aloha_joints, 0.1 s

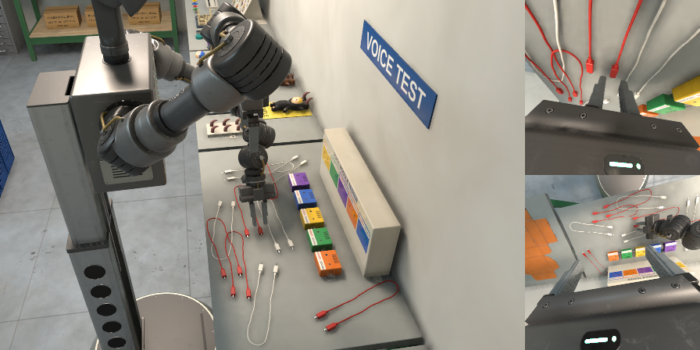R joints 136 31 -94 136 -73 41 -160, 345 -177 474, 0 0 -100, 0 100 0, 110. L joints 55 18 -90 99 -51 -25 64, 400 -31 43, 1 -50 -87, 100 2 0, 24. Torso joints 841. Base. Camera 180 -1137 1086, 16 78 -60, 98 -20 0
[0.963, 0.309, -1.574, 1.731, -0.891, -0.440, 1.119, 0.22, 2.376, 0.535, -1.641, 2.369, -1.268, 0.720, -2.788, 1.00, 0.841, 0.000, 0.000, 0.000]

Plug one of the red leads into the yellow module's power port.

[0.930, 0.311, -1.583, 1.680, -0.840, -0.422, 1.041, 0.22, 2.376, 0.535, -1.641, 2.369, -1.268, 0.720, -2.789, 1.00, 0.841, 0.000, 0.000, 0.000]
